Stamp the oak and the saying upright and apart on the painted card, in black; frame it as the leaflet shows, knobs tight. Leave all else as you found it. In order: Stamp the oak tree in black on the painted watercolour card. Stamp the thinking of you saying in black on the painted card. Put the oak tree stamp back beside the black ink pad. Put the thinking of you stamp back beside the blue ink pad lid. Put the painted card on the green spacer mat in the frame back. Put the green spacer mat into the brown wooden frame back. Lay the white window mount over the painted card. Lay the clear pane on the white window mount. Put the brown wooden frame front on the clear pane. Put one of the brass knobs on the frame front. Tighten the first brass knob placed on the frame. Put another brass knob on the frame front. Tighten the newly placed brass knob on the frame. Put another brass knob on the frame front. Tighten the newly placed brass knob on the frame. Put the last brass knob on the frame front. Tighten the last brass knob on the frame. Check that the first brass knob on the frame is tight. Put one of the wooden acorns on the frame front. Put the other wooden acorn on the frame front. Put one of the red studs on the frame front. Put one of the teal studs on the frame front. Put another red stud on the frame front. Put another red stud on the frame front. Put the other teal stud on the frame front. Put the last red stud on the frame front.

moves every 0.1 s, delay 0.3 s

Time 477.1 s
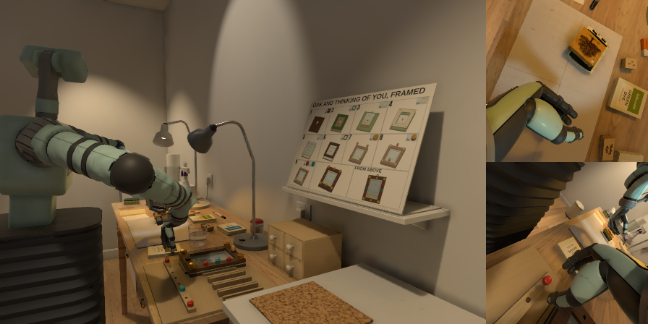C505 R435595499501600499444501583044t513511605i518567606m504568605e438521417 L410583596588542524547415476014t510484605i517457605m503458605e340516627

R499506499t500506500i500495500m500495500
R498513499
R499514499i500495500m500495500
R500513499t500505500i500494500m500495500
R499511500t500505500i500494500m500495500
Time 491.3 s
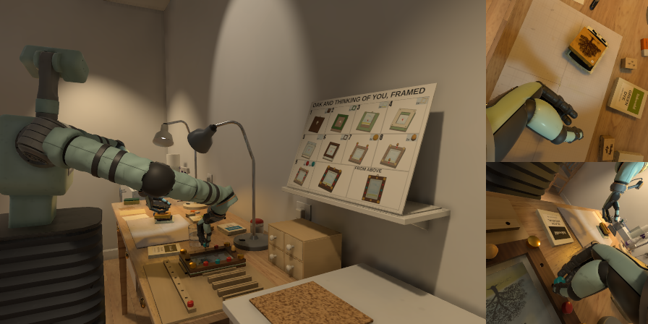C505 R464597517500600500430500572008t513526605i518548606m503546605e443528446 L410583596588542524547415476014t510484605i517457605m503458605e340516627

hold
hold
hold
R499501499
R499503499
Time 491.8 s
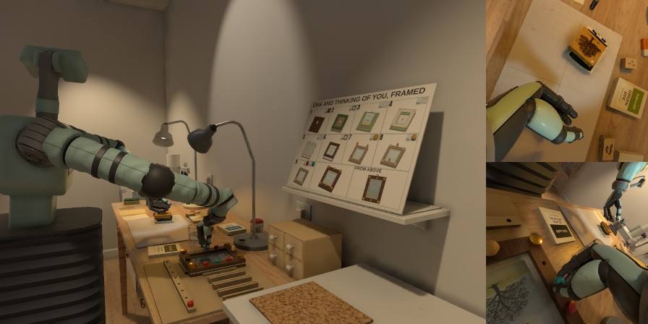C505 R464598517500600500430500572008t513526605i518548606m503546605e442529447 L410583596588542524547415476014t510484605i517457605m503458605e340516627

R499503500
R499502500
R499500499
Rt501511497i499493497
Rt501512497i499492497m501497499
Rt501513496i499491496
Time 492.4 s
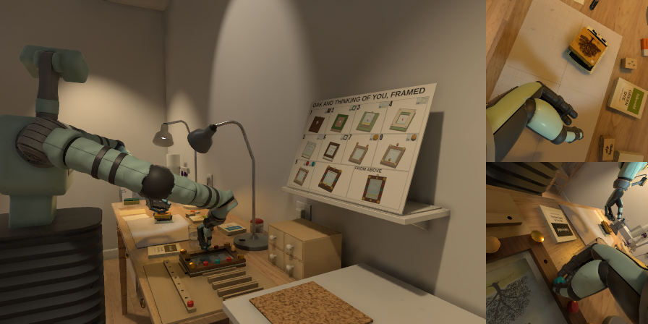C505 R464600517500600500430500572008t513525605i518547606m503546605e442530448 L410583596588542524547415476014t510484605i517457605m503458605e340516627

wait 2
Rt501507498i500496498m500498499
R499498499t500500501i500500501m499500500
Rt500499500i500501500m500501500
R499498499t500498500i500501500m500502500
R499497499i500502500m500503500
Rt500497500i500503500m500503500
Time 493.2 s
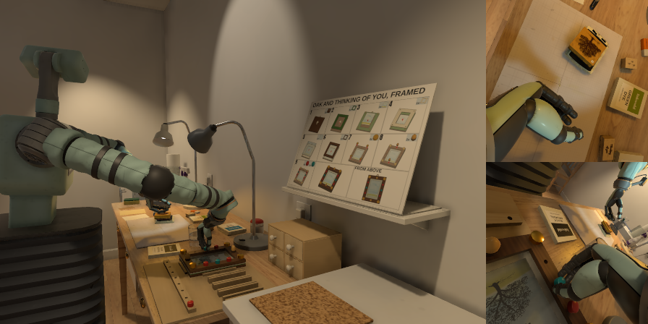C505 R464600517500600500430500572011t512524606i517548606m503547605e442530447 L410583596588542524547415476014t510484605i517457605m503458605e340516627

R499496499t501493500i500509500m500510500
R499495499t501489500i500514500m500513500
R499492500t501489499i500515500m500513500
R499489498t500493499m500511500
R499486486500504500500m500507500
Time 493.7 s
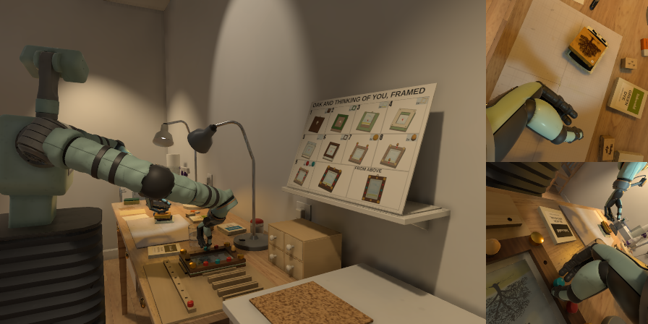C505 R464599516500600500430500572026t513518605i517557606m503556605e442530447 L410583596588542524547415476014t510484605i517457605m503458605e340516627

R500486473500510500500t500499500
R500491459500516501500
R500496450500520501500e492488447
R500499447500521500500e487486447
R500499448500522500500e483487450
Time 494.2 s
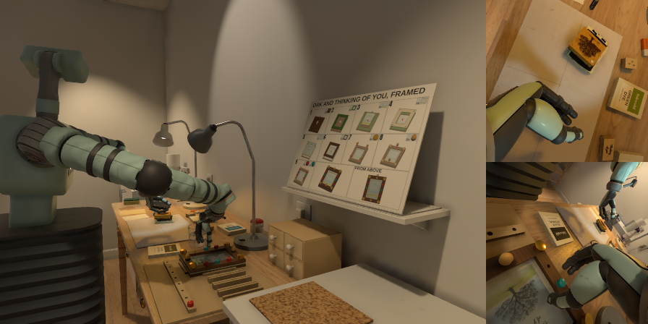C505 R465593506500600500442500581043t513511605i517567606m503567605e442525431 L410583596588542524547415476014t510484605i517457605m503458605e340516627

R501499448500522501500e480486454
R501499448500522501500e478485459
R500499448500522500500e476483462
R500499448500522500500e476483467
R500499448500522501500e476481471
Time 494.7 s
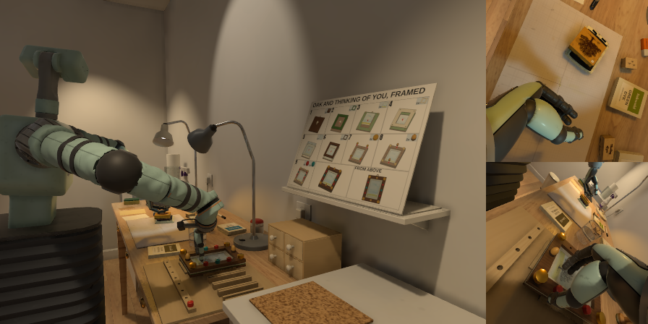C505 R465593476500600500481500598044t513511605i517567606m503567605e432516403 L410583596588542524547415476014t510484605i517457605m503458605e340516627

R500498449500522500500e478480476
R500499449500522500500
R500499450500521500500
R500501459500517500500
R500504470500513500500
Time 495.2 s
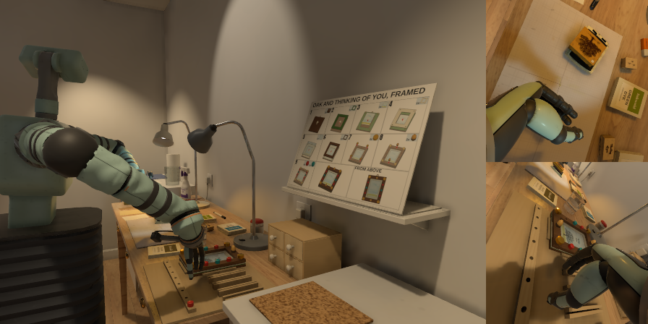C505 R466593447500600500524500597044t513511605i517567606m503567605e418505387 L410583596588542524547415476014t510484605i517457605m503458605e340516627

R499502483500507500500
R499500495
hold
hold
hold
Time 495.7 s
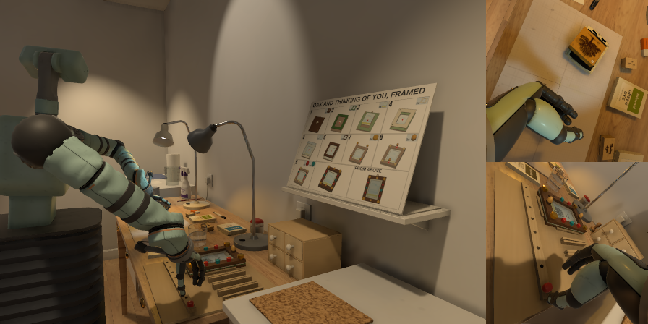C505 R466594433500600500543500590044t513511605i517567606m503567605e412502383 L410583596588542524547415476014t510484605i517457605m503458605e340516627

hold
hold
hold
R498498501
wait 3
R500506500t500506500i500495500m500495500
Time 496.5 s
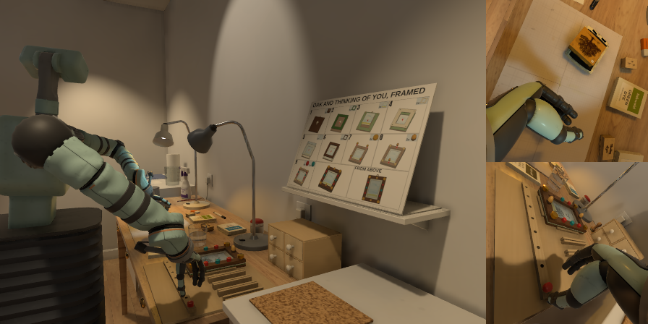C505 R466594434500600500543500590044t513511605i517567606m503567605e412501383 L410583596588542524547415476014t510484605i517457605m503458605e340516627

R501513500
R500515500i500495500m500495500
R499514499t500505500i500494500m500494500
R499510499t500505500i500494500m500495500
R499507500i500494500m500494500
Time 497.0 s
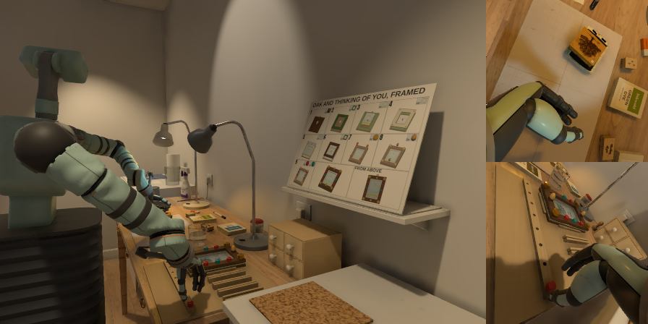C505 R466600434500600500543500590034t513516605i517562606m503563605e413506384 L410583596588542524547415476014t510484605i517457605m503458605e340516627

Rt500505500i500493500m500494500
Rt500505500i500494500m500494500
Rt500505500i500493500m500494500
Rt500505500i500493500m500494500
Rt500506500i500493500m500494500
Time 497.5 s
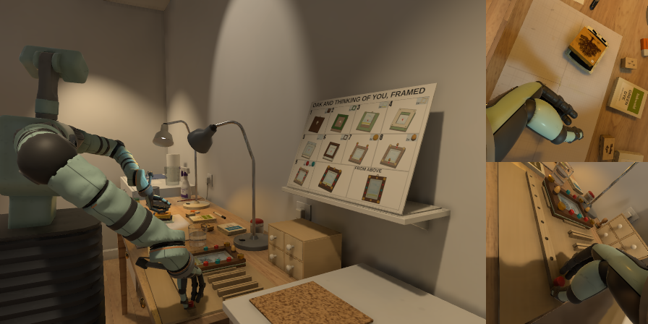C505 R466604433500600500543500590019t513522605i517553606m503554606e413509384 L410583596588542524547415476014t510484605i517457605m503458605e340516627

Rt500501500i500497500m500494500
Ri500499499m500494500
Rt500505499i500494498m500499499
R499498500t500510498i500492498m500499499
R499493500t501513496i500491497m500499498
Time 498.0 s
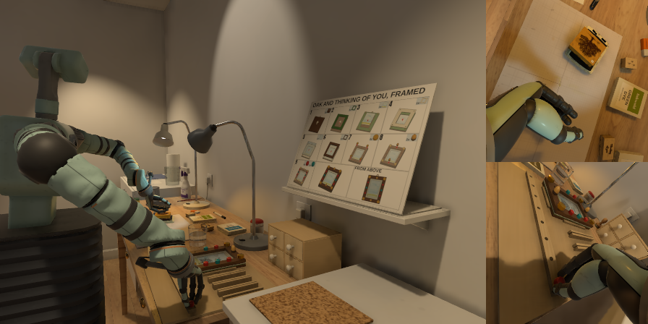C505 R466603433500600500543500590011t513524605i518548606m503546606e413509384 L410583596588542524547415476014t510484605i517457605m503458605e340516627

R499486501t501512497
R498473503499497500500i499492497m501497498
R498465508499492500500t502511497
R496473526500486500500t502512497i499491497
R494486545501480500500t503513497e515505511
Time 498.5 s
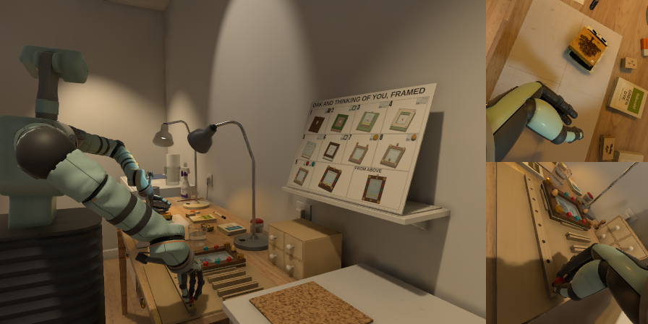C505 R466599434500600500542500591008t512526605i519547606m503547605e413507384 L410583596588542524547415476014t510484605i517457605m503458605e340516627

R492494553500478500500t503513496e522515517
R492497554500477500500t503514496i498490497m500496499e525518521
R491499555500477501500i498490496m500496498e526522525
R492498555500478500500i498489496e526522529
R492498554500478500500
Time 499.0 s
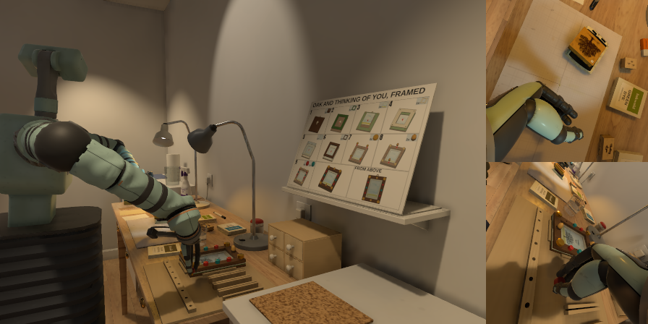C505 R463590457500600499506500600008t512526605i519547606m504547605e421507390 L410583596588542524547415476014t510484605i517457605m503458605e340516627

R491498555500477500500
R491498554501478500500
R491498554501478500500
R492498554500478500500
R492500552500479500500e517511556
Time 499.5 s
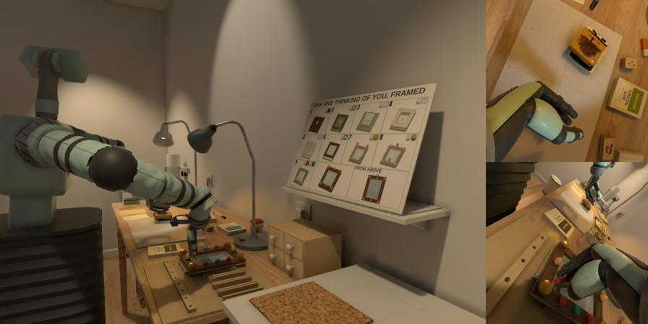C505 R459590488500600500463500593008t512526605i519547606m504547605e435519410 L410583596588542524547415476014t510484605i517457605m503458605e340516627

R493507540500482499500
R495514525500486499500
R497510511
R499502502501498499500
R499499498t504514496
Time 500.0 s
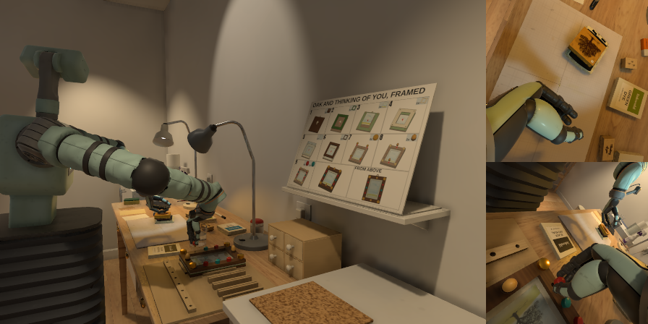C505 R456594512500600499431500573008t512526605i519547606m504547605e442526436 L410583597588542524547415477014t510484605i517457605m503458605e340516627

hold
hold
hold
hold
hold
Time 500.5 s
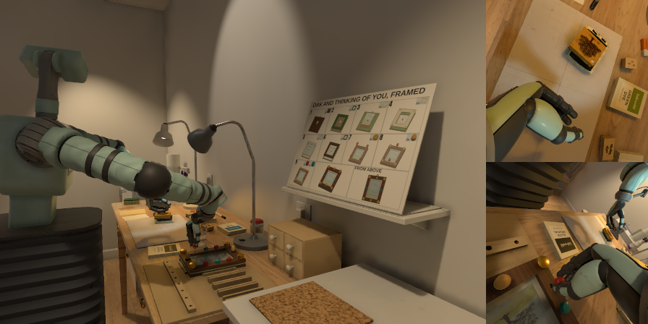C505 R455595512500600500430500571008t514526605i519547607m504547605e442527437 L410583596588542524547415476014t510484605i517457605m503458605e340516627

R500498498
hold
hold
hold
R498502500
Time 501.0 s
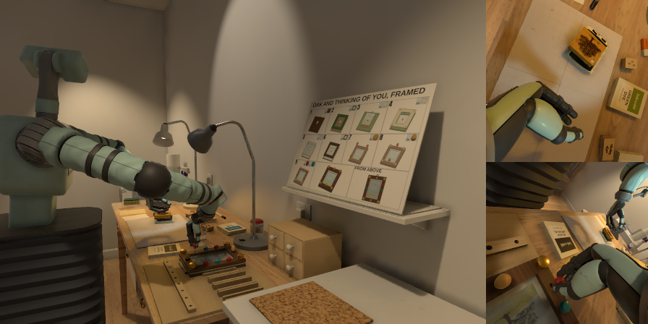C505 R456595512500600500430500571008t514526605i519547607m504546605e442527437 L410583596588542524547415476014t510484605i517457605m503458605e340516627

R497505500500500501500
R498505500
R499503500
R499502499i498488495m500497499
R499502499
hold
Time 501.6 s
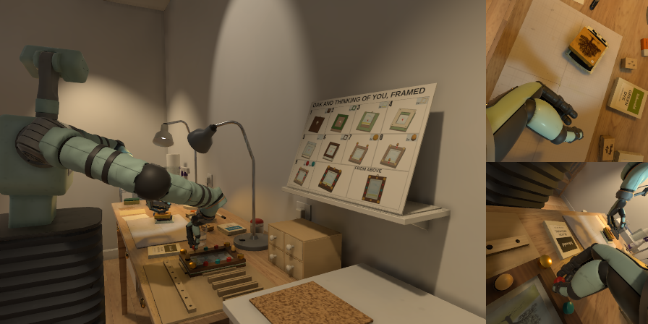C505 R455597512499600500430500572008t514526605i519547607m504546605e442529438 L410583596588542524547415476014t510484605i517457605m503458605e340516627

hold
hold
R500498499
R500496499
R499496500
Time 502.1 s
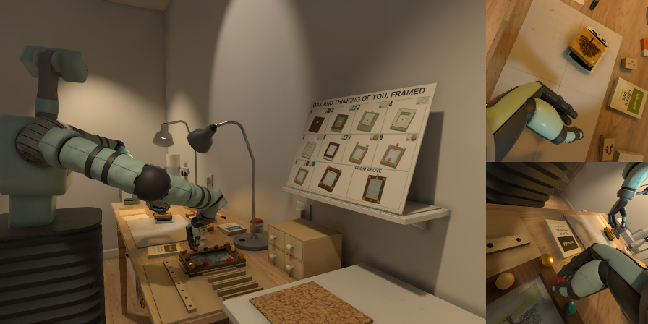C505 R455598512500600500430500571008t514526605i517547606m504546605e442529438 L410583596588542524547415476014t510484605i517457605m503458605e340516627

R498497501
R498500500t501514496i500489496m500498500
R499502499
R499502499
hold
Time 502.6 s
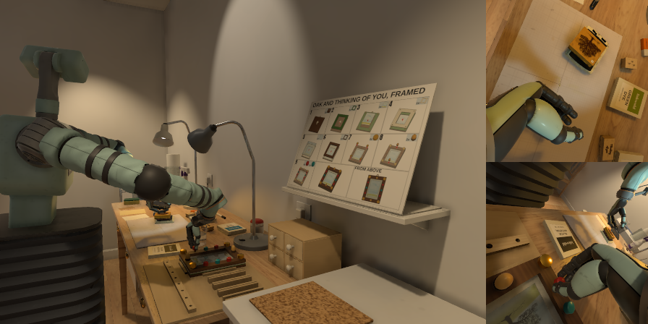C505 R455597513500600500430500571008t514526605i517547606m504546605e442529438 L410583596588542524547415476014t510484605i517457605m503458605e340516627

hold
R499499500
R499497499
R500497498
R501497498t501511497i498491497m500498499
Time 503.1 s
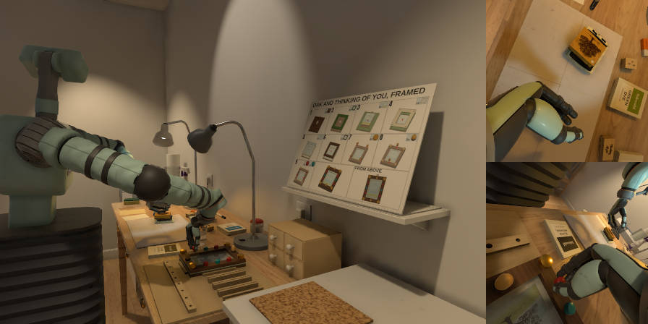C505 R455598513500600500430500571007t513526605i519547606m503546606e442529438 L410583596588542524547415476014t510484605i517457605m503458605e340516627

R500500498
R499502499
R499502500
R500500499
hold
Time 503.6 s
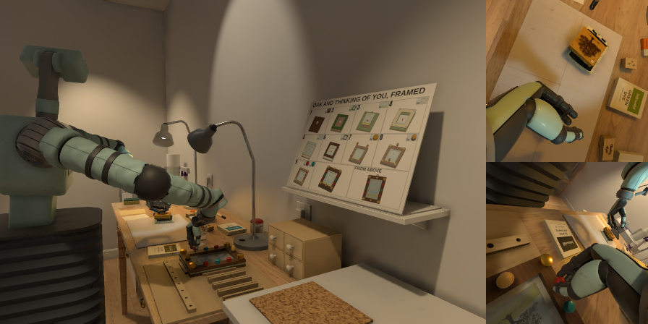C505 R455598512499600500430500571008t513526605i518548607m503547606e442529438 L410583596588542524547415476014t510484605i517457605m503458605e340516627

hold
R499501499
R499503499i500489496
R499503500t501512496
R499502500m501497498
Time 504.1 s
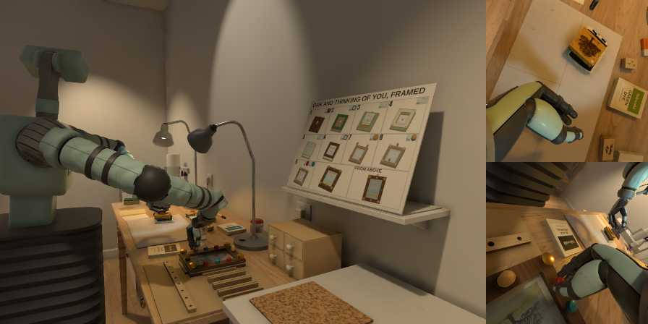C505 R456599512499600500430500571008t513526605i517548607m503547606e441530438 L410583596588542524547415476014t510484605i517457605m503458605e340516627

Rt502513496
Rt502514496i498489496
Rm500497499
hold
hold
R499500499t501507498i500494498m500499499
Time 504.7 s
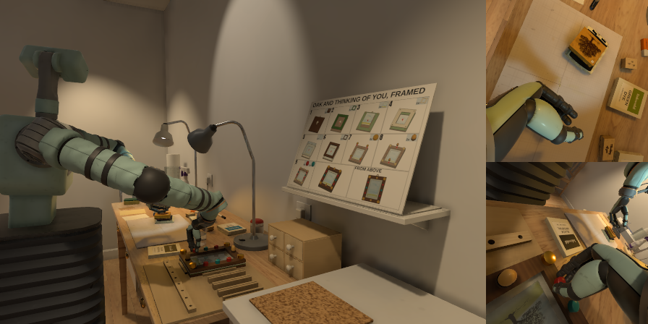C505 R455600512499600500430500572008t513526605i518547606m503546605e441530438 L410583596588542524547415476014t510484605i517457605m503458605e340516627

Rt501500500i501500500m501500500
R499499499t500499500i500501500m500501500
R499498499t500498500i499502500m500502500
Rt500498500i499502500m500503500
R499497499t500497500i500503500m500503500
R499496499t500493500i500514500m500510500
R499495500t500489500i500515499m500513500
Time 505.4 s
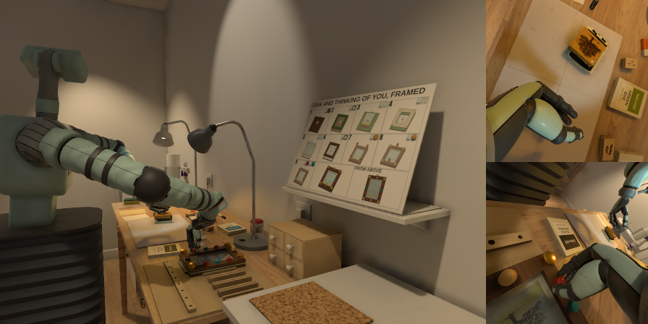C505 R456600512499600500430500571013t513523605i518549607m504549605e441530438 L410583596588542524547415476014t510484605i517457605m503458605e340516627

R499492500t500486500i500517499m500514500
R499487499t500488500i500512499m500514500
R499476499t500494499
R499464499500501500500
R497456494500503500500i500501500e506472486
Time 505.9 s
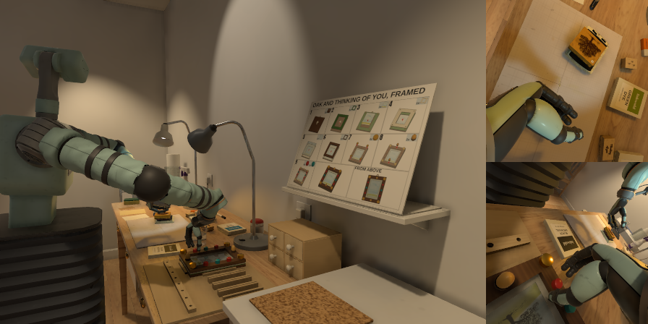C505 R455596512500600500430500572044t513510605i518568606m504565606e442528437 L410583596588542524547415476014t510484605i517457605m503458605e340516627

R494455487500504500500
R488469472500504500500
R482485458500505501500
R479494452500505501500
R478498450500504501500
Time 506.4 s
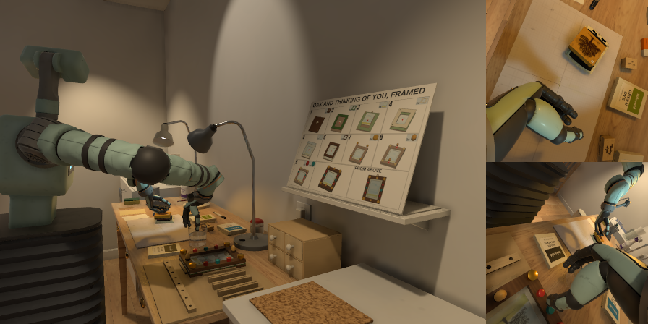C505 R453576506501600500434501575050t513508604i518571606m504570605e443515425 L410583596588542524547415476014t510484605i517457605m503458605e340516627

R478499451500504501500
R479500453499504501500
R482499459499504501500
R485499468500503501500
R491500482
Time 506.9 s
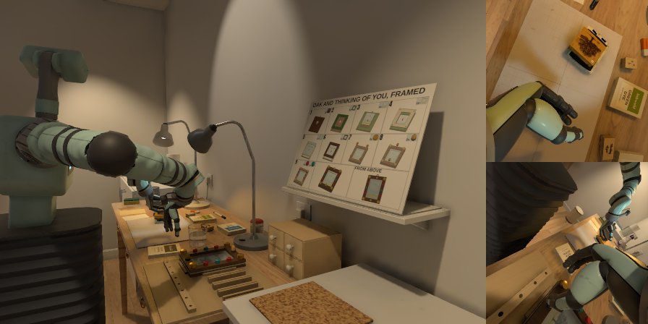C505 R441575479501600500441500581050t513508604i518571606m504570605e430507399 L410583596588542524547415476014t510484605i517457605m503458605e340516627

hold
R500499500499500501500
hold
hold
hold
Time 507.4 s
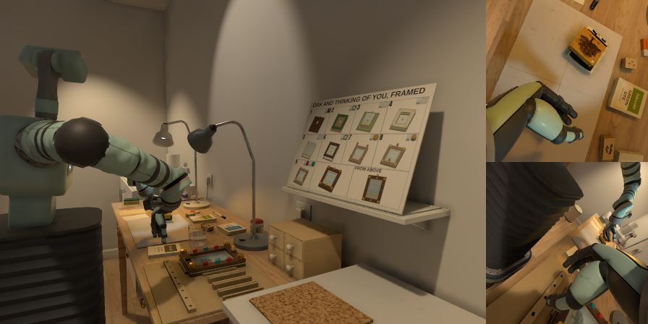C505 R438575471500600500444500583050t513508604i518571606m504570605e424503393 L410583596588542524547415476014t510484605i517457605m503458605e340516627

hold
hold
Lt503492499i501486501m501488500
Lt503498500i501482501m500481501
Lt502504499i500482500m501478500
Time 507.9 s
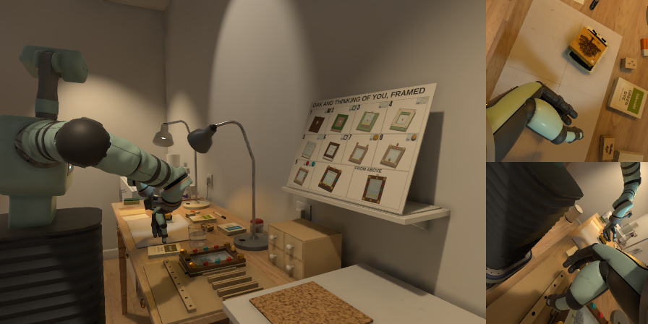C505 R438575471500600500444500583050t513508604i518571606m504570605e424503393 L410583596588542524547415476014t510484605i517457605m503458605e340516627

Lt501512500i500482499
Lm500487500
Lm500492500
hold
hold
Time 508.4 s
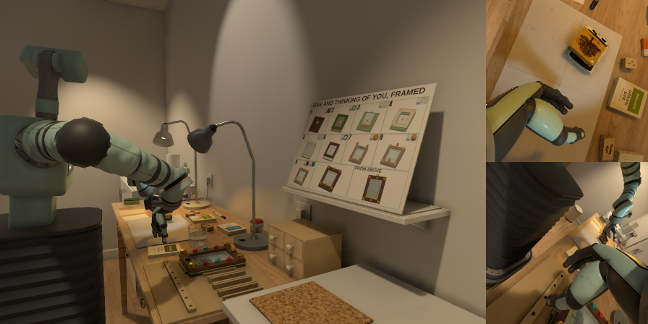C505 R438575471500600500444500583050t513508604i518571606m504570605e424503393 L410583596588542524547415476043t513489605i518432606m504435605e340516627

hold
hold
hold
hold
hold
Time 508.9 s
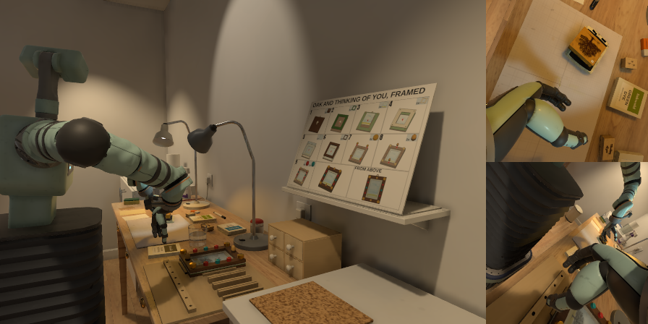C505 R438575471500600500444500583050t513508604i518571606m504570605e424503393 L410583596588542524547415476050t513492605i518430605m503429605e340516627

hold
hold
hold
hold
hold
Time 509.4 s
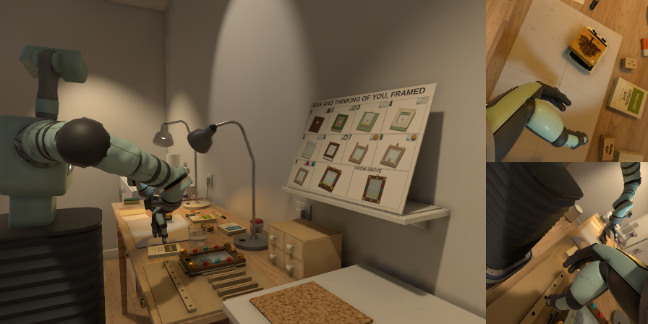C505 R438575471500600500444500583050t513508604i518571606m504570605e424503393 L410583596588542524547415476050t513492605i518430605m503429605e340516627

done
